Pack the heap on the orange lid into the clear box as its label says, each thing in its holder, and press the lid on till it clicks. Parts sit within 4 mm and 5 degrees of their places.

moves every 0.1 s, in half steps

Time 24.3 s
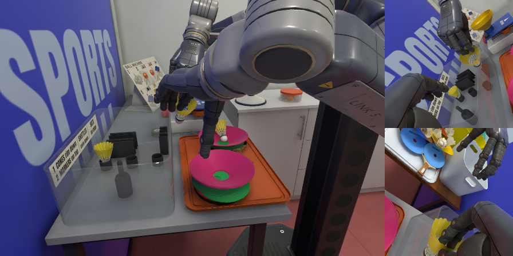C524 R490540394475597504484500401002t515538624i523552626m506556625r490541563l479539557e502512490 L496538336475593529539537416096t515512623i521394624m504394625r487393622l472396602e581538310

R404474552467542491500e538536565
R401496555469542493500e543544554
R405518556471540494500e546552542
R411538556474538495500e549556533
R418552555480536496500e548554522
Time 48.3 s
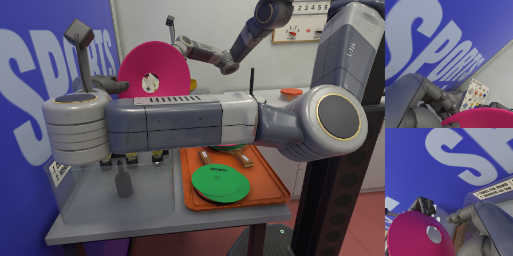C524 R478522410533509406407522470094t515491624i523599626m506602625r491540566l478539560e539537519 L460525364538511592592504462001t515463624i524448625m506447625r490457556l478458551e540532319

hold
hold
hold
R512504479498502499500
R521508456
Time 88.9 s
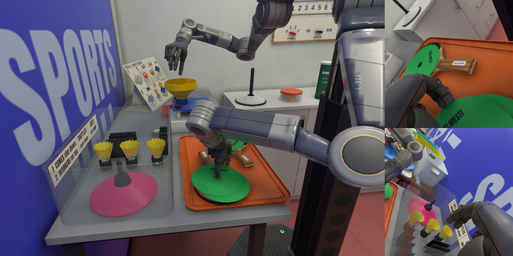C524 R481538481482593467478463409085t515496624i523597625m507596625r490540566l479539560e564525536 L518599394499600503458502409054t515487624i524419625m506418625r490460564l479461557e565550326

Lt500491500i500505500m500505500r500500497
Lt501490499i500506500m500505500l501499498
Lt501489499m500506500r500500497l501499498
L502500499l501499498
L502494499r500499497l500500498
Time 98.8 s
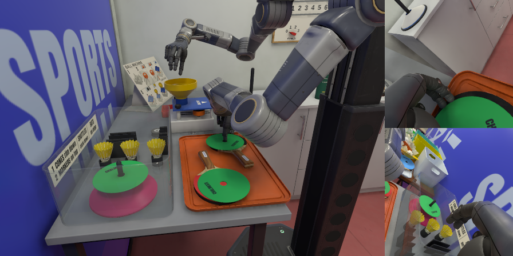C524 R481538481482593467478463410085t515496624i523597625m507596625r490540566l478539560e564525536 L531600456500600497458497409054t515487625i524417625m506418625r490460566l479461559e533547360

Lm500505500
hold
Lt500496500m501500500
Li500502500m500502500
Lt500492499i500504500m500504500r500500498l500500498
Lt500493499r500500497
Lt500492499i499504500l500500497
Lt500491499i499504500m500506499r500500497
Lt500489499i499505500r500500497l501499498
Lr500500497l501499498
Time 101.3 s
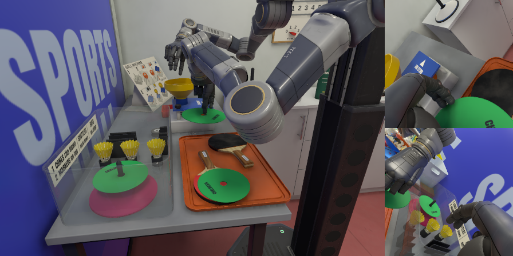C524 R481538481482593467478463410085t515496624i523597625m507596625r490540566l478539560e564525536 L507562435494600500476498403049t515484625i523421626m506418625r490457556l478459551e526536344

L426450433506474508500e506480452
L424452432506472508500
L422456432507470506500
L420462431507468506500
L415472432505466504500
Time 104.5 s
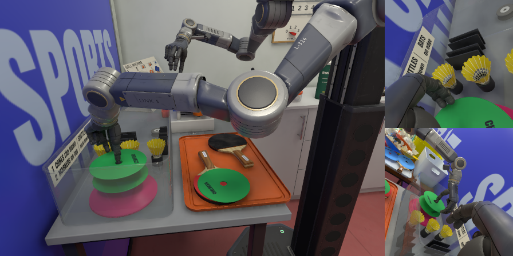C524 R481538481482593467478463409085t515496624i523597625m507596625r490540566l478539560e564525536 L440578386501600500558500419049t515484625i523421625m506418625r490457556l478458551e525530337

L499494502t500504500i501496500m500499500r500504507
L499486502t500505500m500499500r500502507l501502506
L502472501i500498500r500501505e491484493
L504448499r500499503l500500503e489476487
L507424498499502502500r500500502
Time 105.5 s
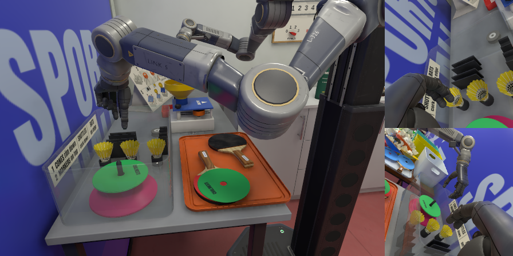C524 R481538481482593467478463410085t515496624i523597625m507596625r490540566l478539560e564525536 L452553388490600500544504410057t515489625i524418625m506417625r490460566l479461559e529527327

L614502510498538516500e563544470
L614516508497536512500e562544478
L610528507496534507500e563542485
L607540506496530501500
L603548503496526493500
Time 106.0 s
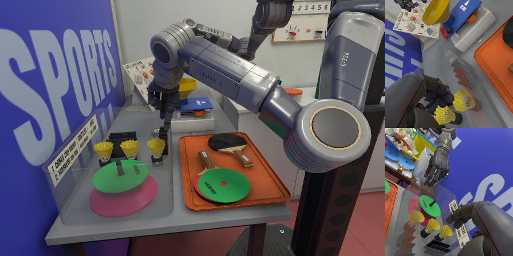C524 R481538481482593467478463410085t515496624i523597625m507596625r490540566l479539560e564525536 L481558391480598502512504401057t515489625i524418625m506417625r490460566l479461559e547539322

L598558499495522488500
L590566497496520484500
L587570496499516483500e564532508
L585572493500512485500e571530512
L579572493499508487500
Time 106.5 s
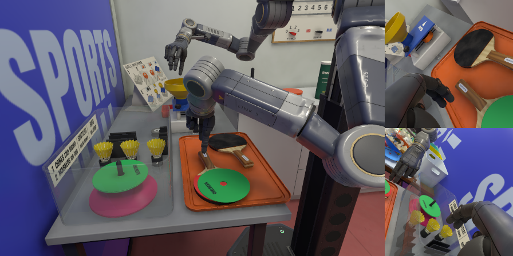C524 R481538481482593467478463410085t515496624i523597625m507596625r490540566l478539560e564525536 L507576390493600502495501400057t515489625i524418625m506417625r490460566l479461559e566550324

L570570495499506489500
L551568498500504492500
L530564498
L515540500
hold
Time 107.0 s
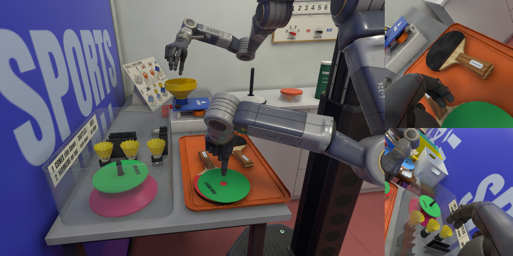C524 R481538481482593467478463410085t515496624i523597625m507596625r490540566l478539560e563525536 L518593390499600502493502400057t515489625i524418625m506417625r490460566l479461559e581554329

hold
hold
L501508498500502500500i500499500m500499500
L501520498
L501524498
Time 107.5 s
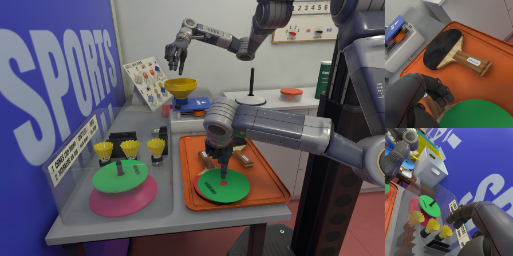C524 R481538481482593467478463409085t515496624i523597625m507596625r490540566l478539560e564525536 L518596390499600502492502400057t515489625i524417625m506417625r490460566l479461559e581555330

L501520498498500499500
L502518501
L502516501
hold
hold
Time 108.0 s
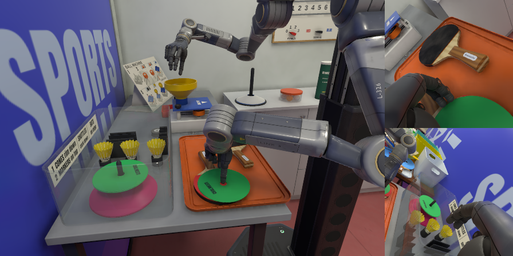C524 R481538481482593467478463409085t515496624i523597625m507596625r490540566l478539560e564525536 L518600390499600501492501400058t515489625i524417625m506417625r490460566l479461559e581555330

hold
Lt500495500
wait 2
L502502499t500496500
Lt500496500
hold
Lt500496500
hold
Lt500501500
Lt500496499i500502500m500502500r500500499
Lt501493499i500504500m500504500r500500497l500500498
hold
Lt500493500i500504500m500504500r500500497l501500497
Lt500492500i499505500m500505500r500500497
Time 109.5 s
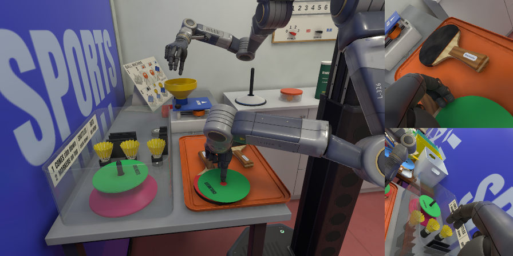C524 R481538481482593467478463410085t515496624i523597625m507596625r490540566l478539560e563525536 L518600390499600501492501400051t515483624i524418625m506417625r490460563l479461557e581555330

Lt500492499i499506500m500505499r500500497l501499498
Lt501490499m500506499r500500497l500500498
L501502498t501490498r500500497l500500498
L501500498l500500498
L502496499r500499498l500499498
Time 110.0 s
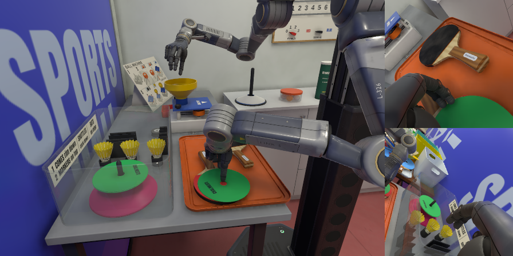C524 R481538481482593467478463409085t515496624i523597625m507596625r490540566l478539560e563525536 L518599390499600501492501400048t515482624i523421626m507418625r491460559l479460554e581555330

L502488499
L502468499
L502440499r499499499l500499499
L497420497504498501500
L488412497511492505500
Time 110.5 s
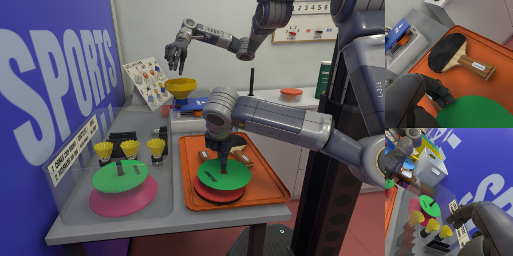C524 R481538481482593467478463409085t515496624i523597625m507596625r490540566l479539560e564525536 L518587390499600502492502400048t516482624i523421626m507418625r490459557l478459552e578554328

L476410495517484507500r500499499l500499499
L463408491523478509500
L453406491526476510500
L445408488528472510500e484494491
L437412488528470510500e477488487
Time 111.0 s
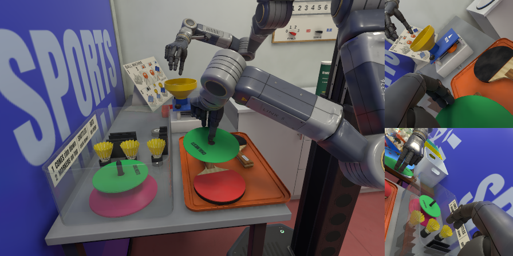C524 R481538481482593467478463410085t515496624i523597625m507596625r490540566l478539560e564525536 L506562389488597522512523403048t516482624i523421626m506418625r490458556l478458551e575553327

L426418489525470507500e463484483
L415432492520474502500e442474477
L404448495511478497500e425462472
L395470497502482494500e412452475
L390494500491486489500e401442484
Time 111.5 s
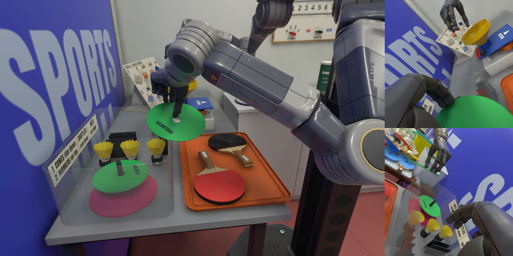C524 R481538481482593467478464409085t515496624i523597625m507596625r490540566l479539560e564525536 L481545387482593531533536413048t516482624i523421626m506418625r490458556l478458551e557544320

L389514503483490487500e395434497
L390530506475492485500e392430513
L395540505471494483500e396430530
L399546504471498485500e401430547
L414554502474500488500
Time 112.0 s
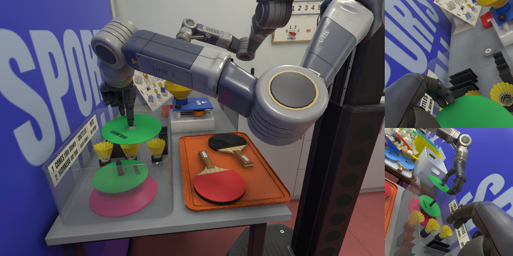C524 R481538481482593467478464409085t515496624i523597625m507596625r490540566l478539560e564525536 L451553388496599510542511410048t516482624i523421626m506418625r490458556l478458551e528525326

L437564501479500492500
L463572498487498496500
L485574496
L498558493498500501500
L504526495
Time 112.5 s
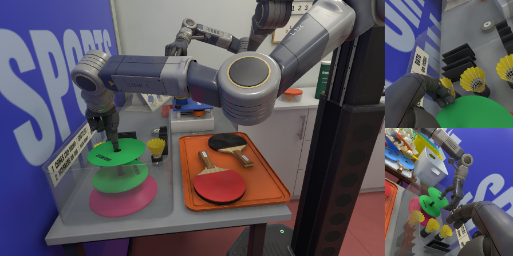C524 R481538481482593467478463410085t515496624i523597625m507596625r490540566l479539560e564525536 L441571388500600500542500409048t516482624i523421626m506418625r490458556l478458551e521523336

L503506497
hold
hold
L504508495
L503518490501500502500
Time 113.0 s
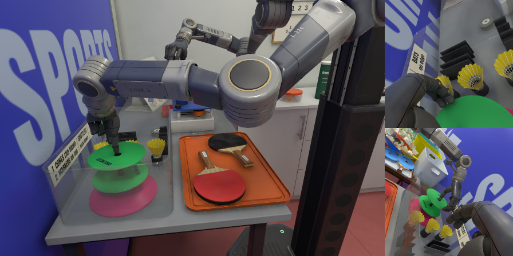C524 R481538481482593467478463410085t515496624i523597625m507596625r490540566l478539560e564525536 L441573387500600500542500409048t516482624i523421626m506418625r490458556l478458551e521524336

L503520490
L502518492
L503516497
L502514499
L502508499
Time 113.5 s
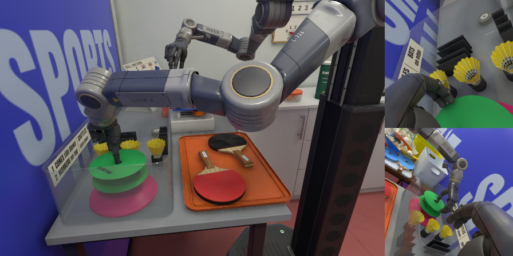C524 R481538481482593467478463410085t515496624i523597625m507596625r490540566l478539560e564525536 L441578386499600500542501409048t516482624i523421626m506418625r490458556l478458551e522526337

hold
hold
L502498501t500491499r500499500
L501498502t500495499i500502499m500505499r500500501l501501501
L499498502t500501500i500499500m500502500r500501503l501502505
L499496502t499506500i500497500m499500500r500502508
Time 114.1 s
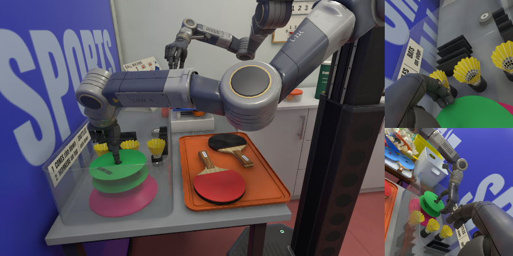C524 R481538481482593467478463409085t515496624i523597625m507596625r490540566l479539560e564525536 L440578387499600500542501409049t516483624i523421625m506419625r490459559l479460554e522526338

L501486502t499506500m500499500r500501505
L504472501t499505500m500499500l500500502e495484490
L502446499r500500502l500500502
L502426499502498501500
L495424509509490507500r500500502l500500502
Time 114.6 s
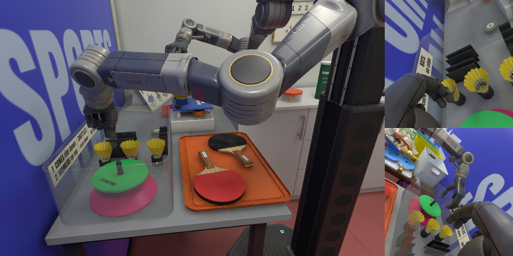C524 R481538481482593467478463410085t515496624i523597625m507596625r490540566l478539560e564525536 L440565388498600502544502410056t515489624i523418625m506418625r490459564l478460558e521522335

L488444521515482513500r500500502
L480494532520472518500l500501501
L478542541524464524500
L478564548523460527500
L481566551521464527500l501500501e540564526
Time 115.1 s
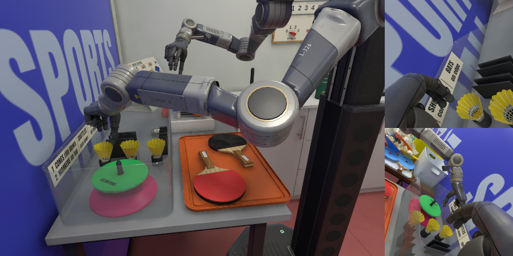C524 R481538481482593467478463409085t515496624i523597625m507596625r490540566l479539560e564525536 L433570399475595517565529430056t515489624i523418625m506418625r490459566l478461559e529534335

L488562540513478518500
L493554525
L497532512
hold
hold
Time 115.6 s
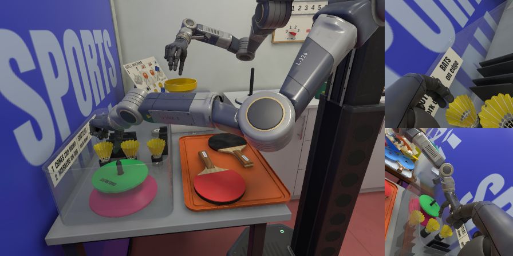C524 R481538481482593467478463410085t515496624i523597625m507596625r490540566l478539560e564525536 L430579404469593519568536436056t515489624i523418625m506418625r490459566l479461560e531540340

L505500497
L504502499t500495500i500504500m500504500
L499512502501498498500t500488500i500512500m500512500
L494522507t500488500i500512500m500512500
L492526506t500489500i500511500m500511500
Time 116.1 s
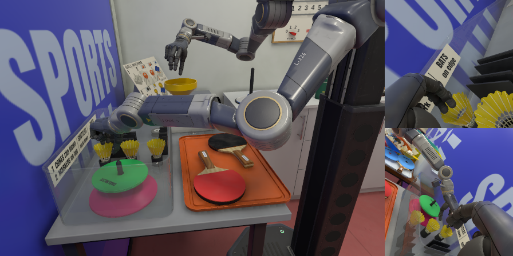C524 R481538481482593467478463410085t515496624i523597625m507596625r490540566l478539560e564525536 L429583405469593518569535436034t515478624i523430625m506429625r490459566l479461560e531540342

L495526505t500498500i500505500
L495524503t500498500i500503500
L495520503t501500500
L499512502t501495499i500503499m500503499r500500499l500500499
Lt500499500i500501500m500501500r500501500
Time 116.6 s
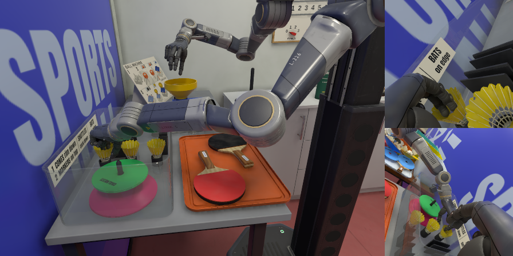C524 R481538481482593467478463410085t515496624i523597625m507596625r490540566l478539560e564525536 L428589407469593518569535436023t516473624i523435625m506435625r490459566l479461559e529540346

Lt500496499i500502499m500502499r500500499
L503498497t499500500i500499500m500498500r500500501
Ll500500501
Lt500498501i500502501m500503501
Lt500497501
Lt500496500i500504500m500505500
Lt500495500i500506500m500506500r500500499
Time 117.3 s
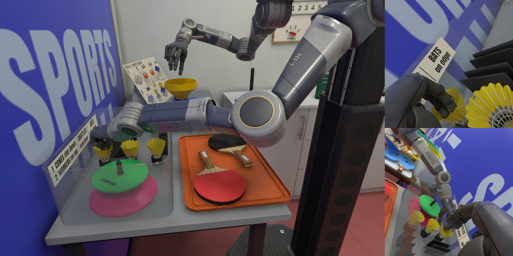C524 R481538481482593467478463410085t515496624i523597625m507596625r490540566l478539560e564525536 L428589406469593518569535436016t515469624i523438625m506439625r490460567l479461560e530540346

Lt500495500m500506500
Lt500496500i500506500m500506500
Lt500495500i500506500m500506500
Lt500495500i500503500m500506500
Lt500495500i500500499m500501499
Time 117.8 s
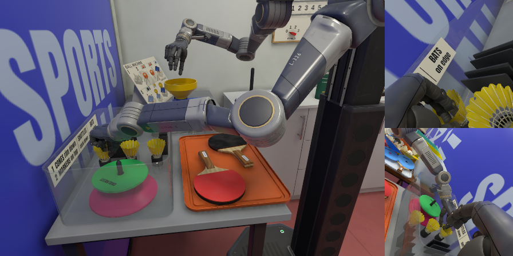C524 R481538481482593467478463410085t515496624i523597625m507596625r490540566l478539560e564525536 L428588407469593518569535436002t515463625i524444626m506447627r490460566l479461560e529540346

Lt500498500i500502499m500502499
Lt500497499i500505499m500504498r500500499l500500499
Lr500500498l500500498
Lr500500498l500500497
Lr500500498
L505498497m499503499
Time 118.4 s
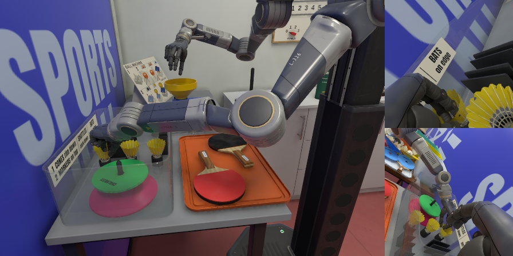C524 R481538481482593467478463410085t515496624i523597625m507596625r490540566l479539560e564525536 L428588407469593518569535436001t515462625i525445626m507447626r490460564l478461557e529540346

L502488499
L502476499501500498500
L502462499501500496500
L501458498502500494500
L495456496503500490500e479472492
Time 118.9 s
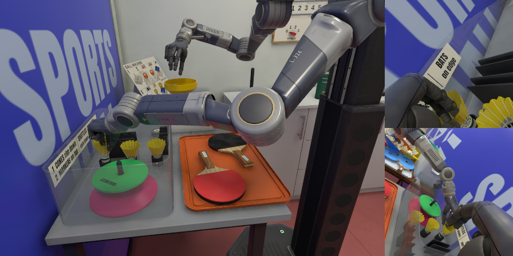C524 R481538481482593467478463409085t515496624i523597625m507596625r490540566l479539560e564525536 L428582406472594519570534437001t515463625i524447626m506448626r490460563l478461557e528538344

L490460497505500491500e474470497
L494476498504500495500
L501490498
hold
L502498499
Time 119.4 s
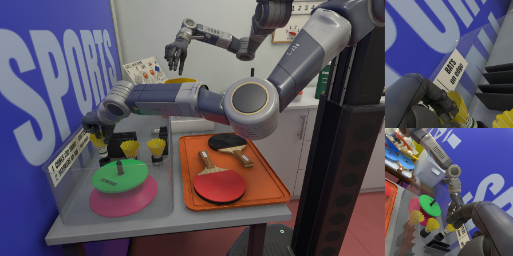C524 R481538481482593467478463410085t515496624i523597625m507596625r490540566l479539560e564525536 L426576406476595521571532437001t515463625i524447626m506448626r490460563l478461557e525534343

hold
L502510501498500501500
L501522502495500503500
L504528501
L505526497
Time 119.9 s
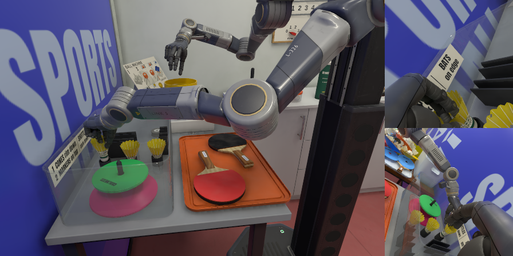C524 R481538481482593467478463410085t515496624i523597625m507596625r490540566l479539560e564525536 L426581407475595519571531437001t515463625i524447626m506448626r490460563l478461557e525535345

L503526497
L502524499
L502520499
L502514499
L505508497
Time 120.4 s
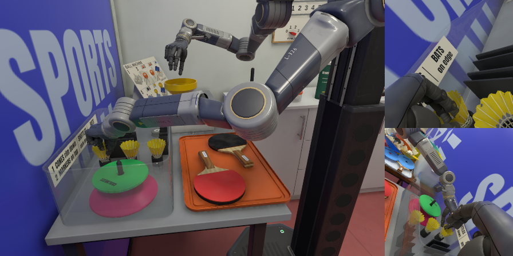C524 R481538481482593467478463410085t515496624i523597625m507596625r490540566l478539560e564525536 L426587406475595519571531437001t515463625i524447626m506448626r490460563l478461557e526537347

hold
hold
L502498499
Lt501497499i499501499m500501499
Lt500499500i500501500
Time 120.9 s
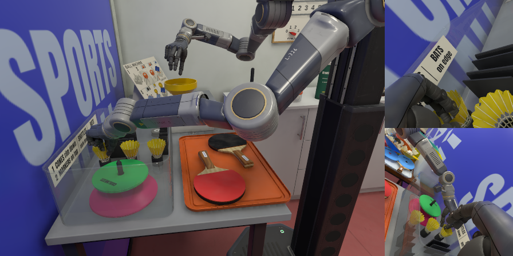C524 R481538481482593467478463410085t515496624i523597625m507596625r490540566l478539560e564525536 L426588406475595519571531437001t515463625i524446626m506447626r490460563l478461557e526537347

Lt500501500i500499500m500499500
Lt500502500i500498500m500498500
Lt500503500i500496500m500496500
Lt500504500i500495500m500495500
Lt500506500i500492500m500491500r500500501l500500501
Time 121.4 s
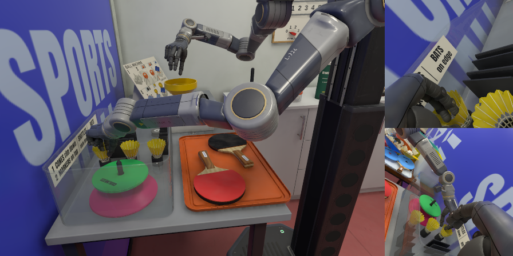C524 R481538481482593467478463410085t515496624i523597625m507596625r490540566l478539560e564525536 L426588406475595519571531437011t515468625i524442626m506442626r490460563l478461557e526537347

Lt500504500r500500502l500500502
hold
Lt500500499r500500502
Ll501500501
hold
L502494499
L508476494
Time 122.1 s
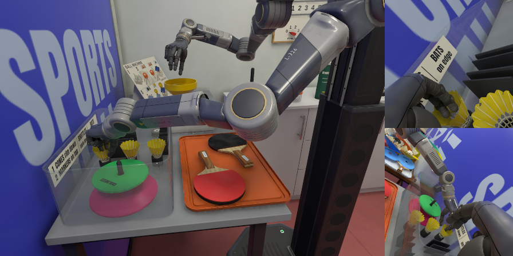C524 R481538481482593467478463410085t515496624i523597625m507596625r490540566l478539560e564525536 L426587406475595519571531437019t515470624i524436626m506436626r490460566l479461559e526537347

L511456491
L511438491
L510426495499502498500e491474473
L512420508493508488500e470452483
L516426523483512479500
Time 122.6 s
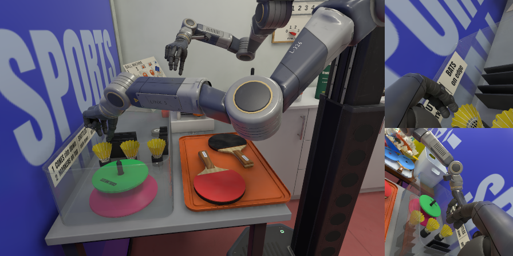C524 R481538481482593467478463409085t515496624i523597625m507596625r490540566l478539560e564525536 L429570406479596517570527434019t515470624i524436626m506436626r490460566l479461559e524531340

L534482549473510478500
L548540564466506482500
L544560550476502489500
L531550523490500497500
L517528505
